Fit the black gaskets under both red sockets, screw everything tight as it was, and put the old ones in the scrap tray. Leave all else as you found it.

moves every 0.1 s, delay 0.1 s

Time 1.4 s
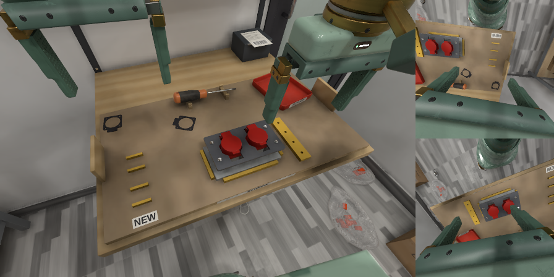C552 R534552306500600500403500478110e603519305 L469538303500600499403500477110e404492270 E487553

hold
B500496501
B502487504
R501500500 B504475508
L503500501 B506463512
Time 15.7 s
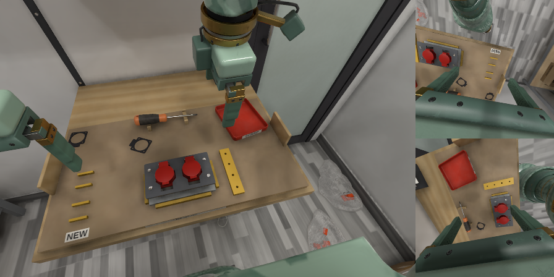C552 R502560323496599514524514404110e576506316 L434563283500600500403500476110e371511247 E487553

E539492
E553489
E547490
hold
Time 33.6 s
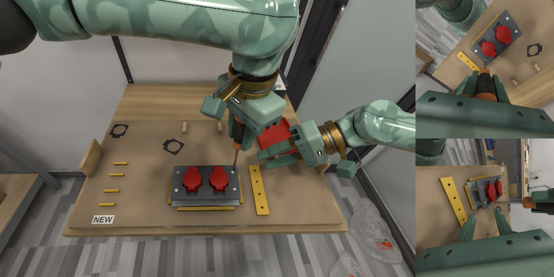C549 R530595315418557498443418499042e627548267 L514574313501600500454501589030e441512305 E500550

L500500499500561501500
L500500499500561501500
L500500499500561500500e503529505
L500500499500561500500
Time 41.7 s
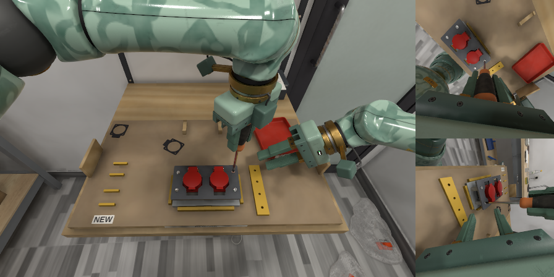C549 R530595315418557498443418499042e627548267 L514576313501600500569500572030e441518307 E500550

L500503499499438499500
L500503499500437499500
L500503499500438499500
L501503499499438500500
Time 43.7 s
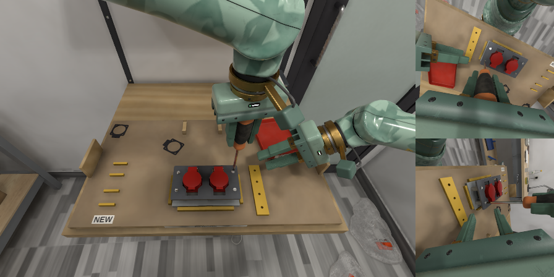C549 R530595315418557498443418499042e627548267 L514574312501600501401501489030e445498298 E500550

L500500499500560501500
L500500499500560501500
L500500499500560500500
L500500500500561500500
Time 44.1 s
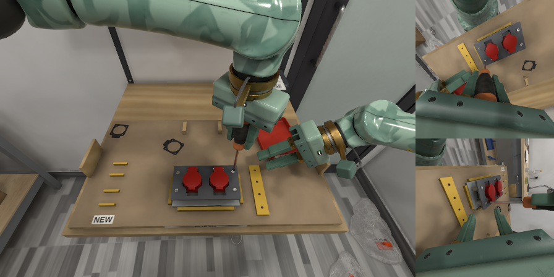C549 R530595315418557498443418499042e627548267 L514574312501600500427500569030e442509304 E500550

L500500499500561501500
L500499499500561501500
L500499499500561501500
L500500499500560501500e502527504
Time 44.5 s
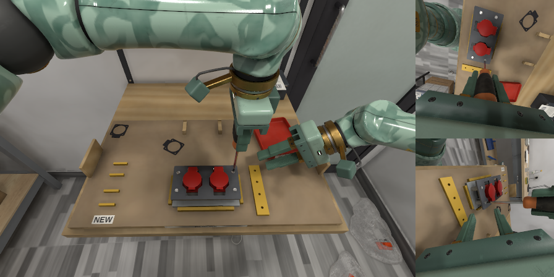C549 R530595315418557498443418499042e627548267 L514574312501600500519500598030e441523307 E500550

L500500499500560501500
L500500499500561500500
L500500500500561500500e505528502
L500500500500561501500
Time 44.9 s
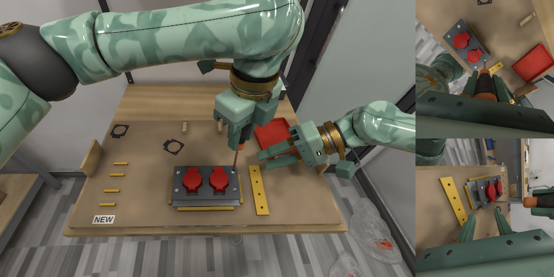C549 R530595315418557498443418499042e627548268 L514575312500600499583500556030e442531308 E500550

L500500500500561501500
L500499499500560500500e504513499
L500499499500561500500e501504499
L500499499500561500500e501501500
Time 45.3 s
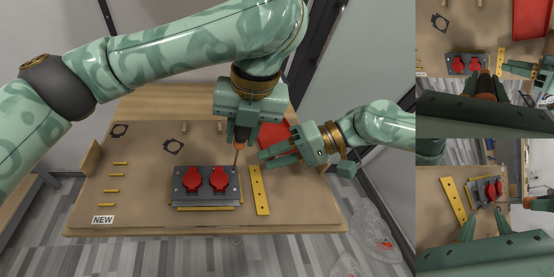C549 R530595315418557498443418499042e627548267 L514574312500600500596500471030e444540308 E500550

L500501500500561501500e500501500
L499503500500557501500e501505500
L499504499500536500500
L500506498499510500500
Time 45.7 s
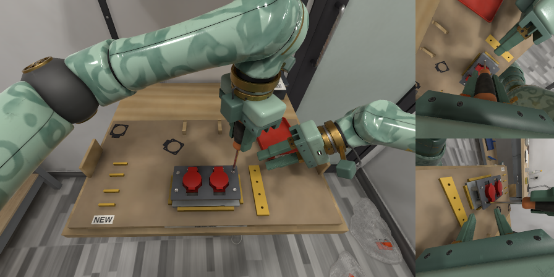C549 R530595315418557498443418499042e627548267 L514575313499600501533501406030e445542308 E500550

L500504500500479500500
L500503500500455500500
L500503500500442500500
L500503499500439500500
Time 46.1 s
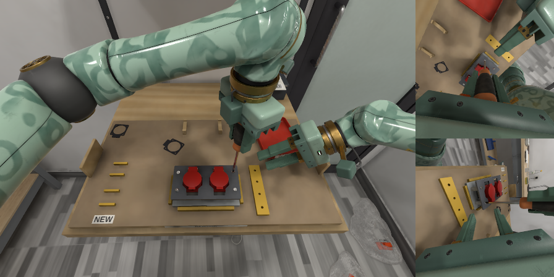C549 R530595315418557498443418499042e627548268 L514576313500600500565500424030e443536309 E500550

L500503499500438500500e495477499
L500503499500438500500e497483499
L500503499499438500500
L500503499499437499500
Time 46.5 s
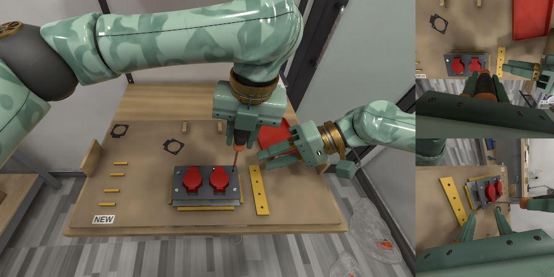C549 R530595315418557498443418499042e627548268 L514576313500600500600500502030e442527308 E500550

L500503499499437499500
L500503499500438500500
L500503499500438500500
L500503499499438500500
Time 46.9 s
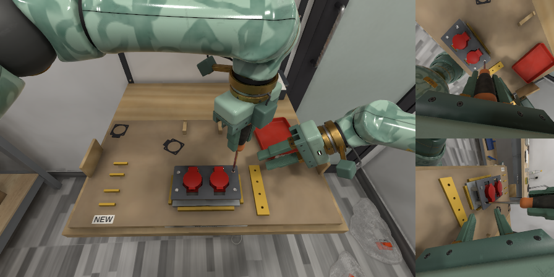C549 R530595315418557498443418499042e627548267 L514576313500600500569500572030e442518306 E500550

L500503499499437499500
L500503499500438499500
L500503499500438499500
L501503499500438499500
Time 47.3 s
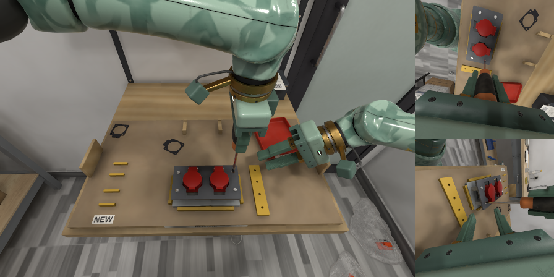C549 R530595315418557498443418499042e627548267 L514576312501600500476500597030e444505302 E500550

L501503499499437499500
L500503499500437499500
L500503499500438499500e508483489
L500503500500438499500e506491494
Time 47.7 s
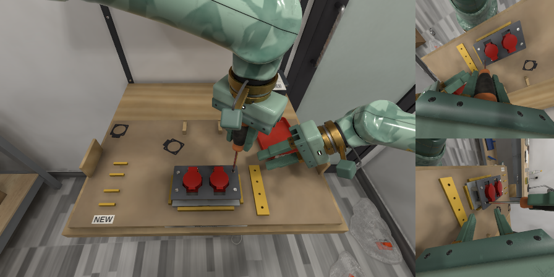C549 R530595315418557498443418499042e627548267 L514576312500600501409500542030e447495296 E500550

L500503500500437499500e503498498
L500503500500442499500e501502501
L500503500500463499500e499504503
L500503500500485499500
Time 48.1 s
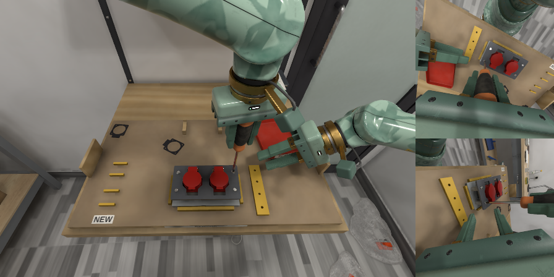C549 R530595315418557498443418499042e627548267 L514576312500600501408500462030e448495296 E500550

hold
hold
L500498500500503500500
L500494500500509500500
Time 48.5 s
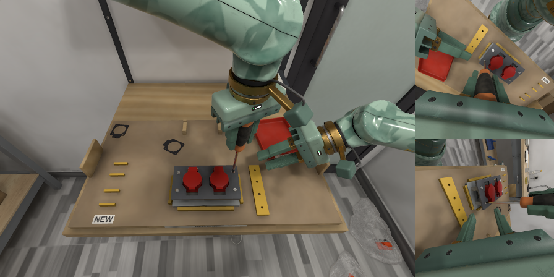C549 R530595315418557498443418499042e627548268 L514576312500600501410500456030e448495296 E500550

L500493499500524500500
L500497499500540500500
L500499500500551501500
L500500500500557501500
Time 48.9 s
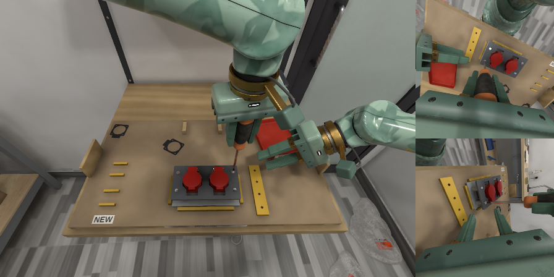C549 R530595315418557498443418499042e627548267 L514574312501600501401501489030e445498298 E500550

L500500500500560501500
L500500499499561500500
L500500499499561500500
L500500500500560501500
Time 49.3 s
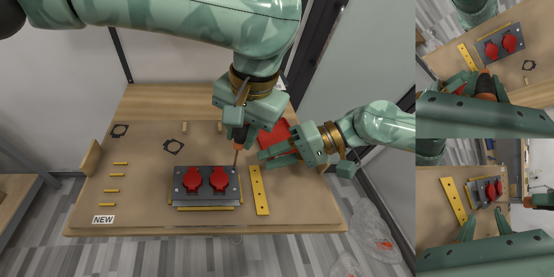C549 R530595315418557498443418499042e627548267 L514574312501600500435501576030e441512305 E500550

L500500499500561501500
L500500499500561500500
L500500499500561500500
L500500499500561500500e504529505
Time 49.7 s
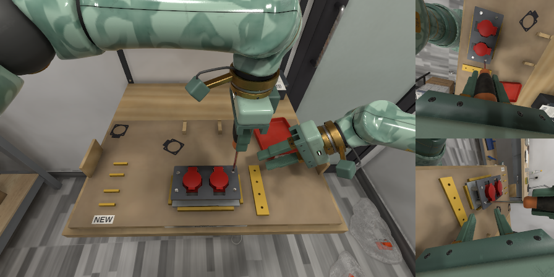C549 R530595315418557498443418499042e627548267 L514574312501600499519501598030e441523307 E500550

L500499499500561501500
L500499500500560501500
L500499500500560500500
L500500499500561500500e506527500
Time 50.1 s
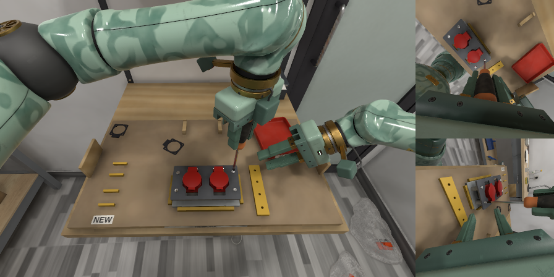C550 R530594315418557498443418499042e627548267 L514573312500600499588501547030e443533308 E500550

L500500499500561500500
L500500499500560500500e504514499
L500500499500561500500e501503500
L500500499500561500500e500500500
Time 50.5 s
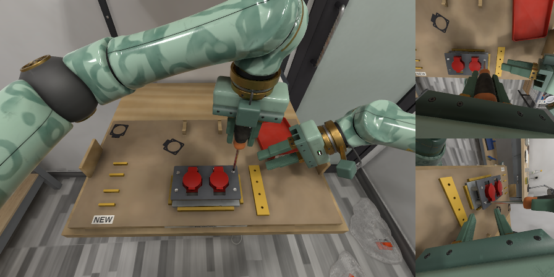C550 R530595315418557498443418499042e627548267 L514574312500600499596500471030e445540308 E500550

L499501500500561501500e500501500
L499502500500557500500
L500505499500536500500
L500506499500510500500
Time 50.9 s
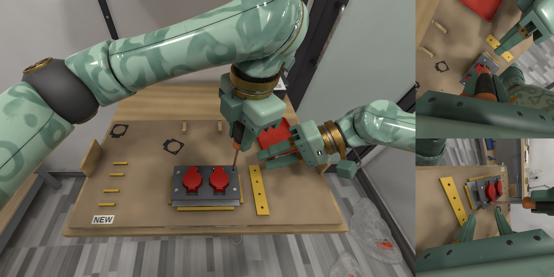C549 R530595315418557498443418499042e627548267 L514574312500600500539500408030e445542308 E500550

L500504499500479500500
L500503499500455499500
L500503500500443500500
L500503500499439500500
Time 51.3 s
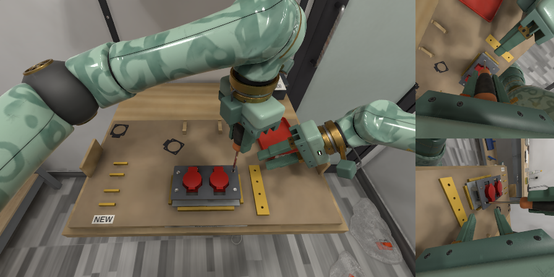C549 R530595315418557498443418499042e627548267 L514575313500600501565500424030e444537309 E500550

L500503499500438500500e496478500
L500503499500437500500
L500503499500437500500
L500503499499437499500
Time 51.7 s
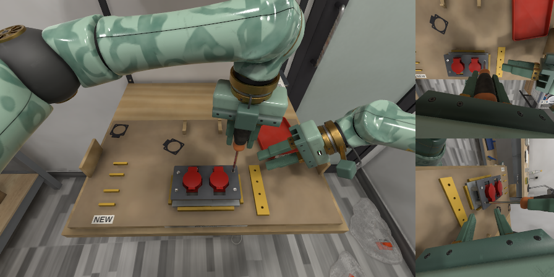C549 R530595315418557498443418499042e627548267 L514575312500600500600500503030e442527308 E500550

L500503499499438499500
L500503499499437500500
L501503499499438500500
L500503499500437500500
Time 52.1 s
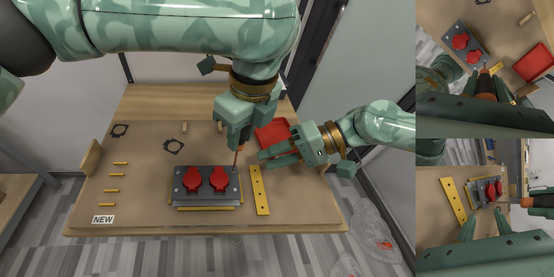C549 R530595315418557498443418499042e627548267 L514575312500600500561500580030e442515306 E500550

L500503499500437499500
L500503499500438499500
L500503499499438499500
L500503499499437499500
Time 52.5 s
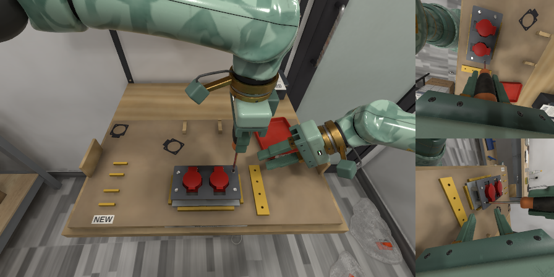C549 R530594315418557498443418499042e627548267 L514575312500600500487500599030e443507303 E500550

L500502499500437500500
L500502499500437500500
L500502499500438499500e509483489
L500502499500438499500e506491494
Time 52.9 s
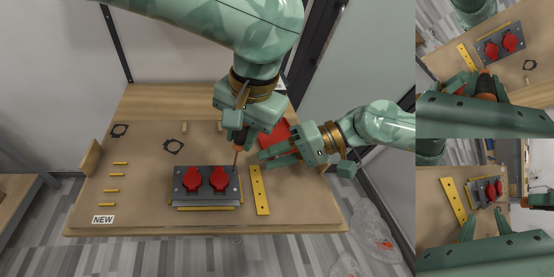C549 R530594315418557498443418499042e627548267 L514575312500600501409500542030e447495296 E500550

L500502499499437499500e503497498
L500502499499441499500e500502501
L500502499499462499500
hold
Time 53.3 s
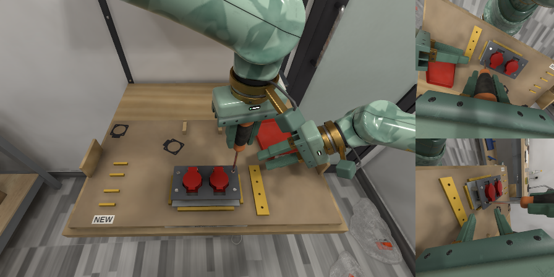C549 R530595315418557498443418499042e627548267 L514575312499600501408500461030e448494295 E500550

hold
hold
L500498499500503500500
L500494499500509500500
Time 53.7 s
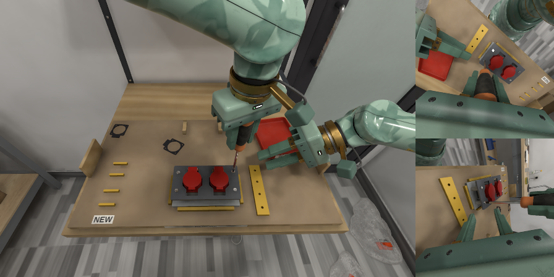C549 R530595315418557498443418499042e627548267 L514575312500600501410500457030e448494295 E500550

L500493499499524500500
L500496499499539500500
L500499500500551500500
L500500500500557500500
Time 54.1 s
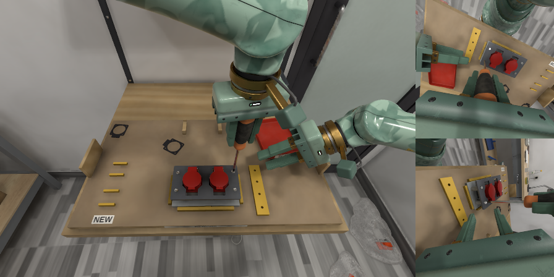C549 R530594315418557498443418499042e627548267 L514573312500600500400500499030e445500299 E500550

L500500500500560500500
L500500500500561501500
L500500500500561501500
L500500499500560501500
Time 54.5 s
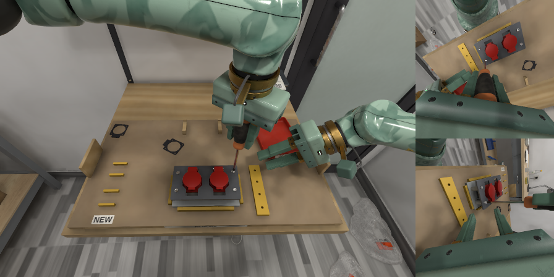C549 R530595315418557498443418499042e627548267 L514573312501600500427501569030e442508303 E500550

L500500499500560500500
L500500499500561500500
L500500499500561500500e500529506
L500500499500560501500
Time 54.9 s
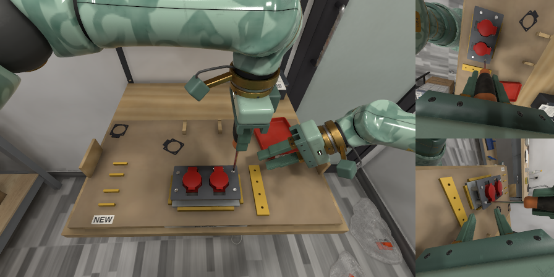C549 R530595315418557498443418499042e627548267 L514574312501600500508500600030e441519307 E500550

L500500499500561501500
L500500499500561501500e505527502
L500499500500561500500
L500500500500561500500
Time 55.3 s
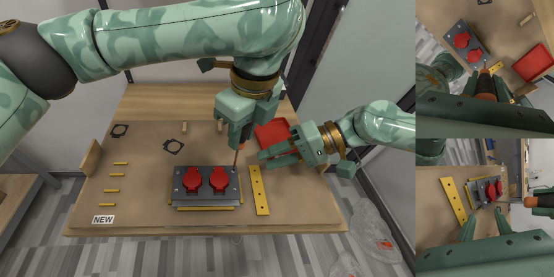C549 R530595315418557498443418499042e627548267 L514574312500600499588500547030e443534308 E500550

L500500499500561500500
L500500499500561501500e505515499
L500499500500561501500e502504500
L500499500500561500500e500500500
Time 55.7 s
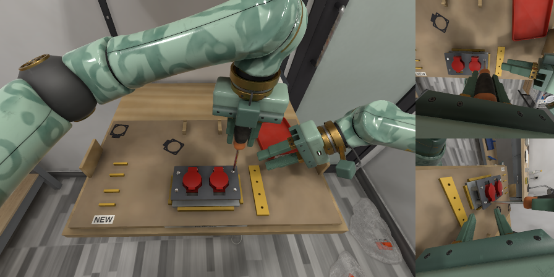C549 R530595315418557498443418499042e627548267 L514574312500600500596500471030e445540308 E500550

L499500499500561500500e499501500
L499502499500556500500
L500505499500536500500
L500507500499510500500
